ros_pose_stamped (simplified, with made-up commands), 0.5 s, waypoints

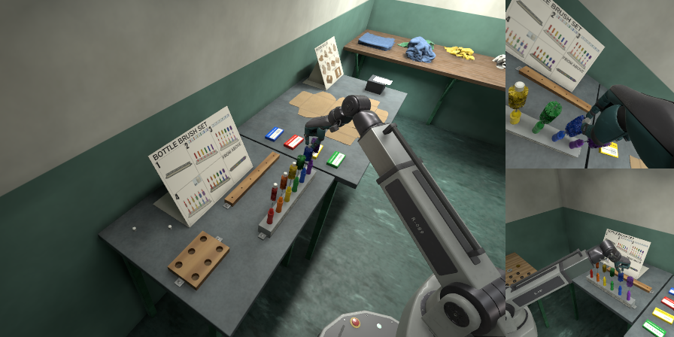R 636 -277 239, -1 0 -100, 99 -13 -1, 0, tips 15 41 122, 15 66 123, 7 34 72, -8 28 64, -17 31 56. Base. Camera 353 583 874, 39 -64 -66, -82 -57 6
pose: {position: {x: 0.6357, y: -0.2767, z: 0.2387}, orientation: {x: -0.750, y: -0.661, z: 0.003, w: 0.002}}
gripper: {position: 0.0000}
thumb: {thumb_x: 0.0150, thumb_y: 0.0407, thumb_z: 0.1224}
index: {index_x: 0.0154, index_y: 0.0660, index_z: 0.1226}
middle: {middle_x: 0.0066, middle_y: 0.0335, middle_z: 0.0717}
ring: {ring_x: -0.0079, ring_y: 0.0284, ring_z: 0.0643}
little: {little_x: -0.0171, little_y: 0.0305, little_z: 0.0560}
base: {forward: 0.0000, left: 0.0000, turn_left: 0.000}

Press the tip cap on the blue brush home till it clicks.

gripper: {position: 0.0095}
thumb: {thumb_x: 0.0149, thumb_y: 0.0274, thumb_z: 0.1222}
index: {index_x: 0.0155, index_y: 0.0737, index_z: 0.1226}
middle: {middle_x: 0.0067, middle_y: 0.0335, middle_z: 0.0793}
ring: {ring_x: -0.0087, ring_y: 0.0304, ring_z: 0.0737}
little: {little_x: -0.0169, little_y: 0.0305, little_z: 0.0632}
base: {forward: -0.0001, left: 0.0001, turn_left: 0.000}
